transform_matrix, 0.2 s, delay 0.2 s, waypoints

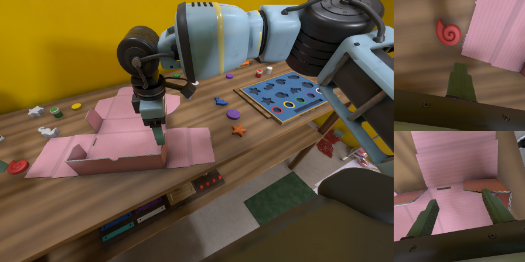R 533 -62 75, 0 1 -100, -97 25 0, 71. L 577 314 71, 0 -2 -100, -28 -96 1, 0. Base. Head -24 48. Camera 217 -32 404, 61 -27 -74, -41 -91 0
right matrix: -0.254 -0.967 -0.003 0.533 -0.967 0.254 0.006 -0.062 -0.005 0.005 -1.000 0.075; gripper: 0.071
left matrix: 0.961 -0.276 0.005 0.577 -0.276 -0.961 -0.016 0.314 0.009 0.014 -1.000 0.071; gripper: 0.000
base: 0.000 0.000 0.000
head: -0.418 0.837

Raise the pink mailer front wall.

right matrix: -0.251 -0.968 0.012 0.533 -0.968 0.251 0.008 -0.062 -0.011 -0.010 -1.000 0.070; gripper: 0.072
left matrix: 0.964 -0.264 0.008 0.583 -0.264 -0.964 -0.009 0.327 0.010 0.007 -1.000 0.011
base: 0.000 0.000 0.001
